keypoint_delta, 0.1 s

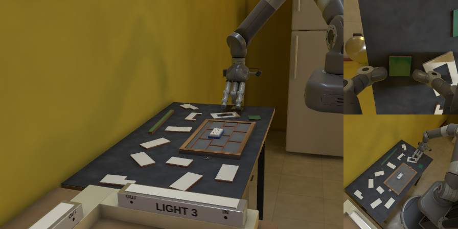R 276 433 1567, -2 100 -6, -39 -6 -92, 47, tips 0 -37 160, 30 124 158, 0 32 160, -30 124 158. Base. Camera 462, -1 29 96, 100 5 0

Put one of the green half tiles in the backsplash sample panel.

R499515500499499496502500504t500502498i500501499m500501500r500501499
